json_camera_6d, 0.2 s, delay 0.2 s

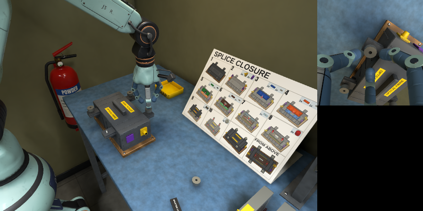R -39 -16 754, 2 80 60, -80 37 -46, 34, tips 0 -25 147, 21 13 146, -21 13 147. Base. Camera 581, -2 -80 -60
{"arm": {"position": [-0.039, -0.016, 0.754], "rotation": [0.593, 0.472, -0.653, -0.805, 0.370, -0.464], "gripper": 0.034, "thumb": [0.000, -0.025, 0.147], "index": [0.021, 0.013, 0.146], "middle": [-0.021, 0.013, 0.147]}, "base": [0.000, 0.000, 0.000]}

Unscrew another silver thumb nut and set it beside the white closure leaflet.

{"arm": {"position": [-0.037, 0.001, 0.766], "rotation": [0.595, 0.472, -0.651, -0.803, 0.371, -0.465], "gripper": 0.034, "thumb": [0.000, -0.026, 0.147], "index": [0.022, 0.013, 0.146], "middle": [-0.021, 0.013, 0.147]}, "base": [0.000, 0.000, 0.000]}
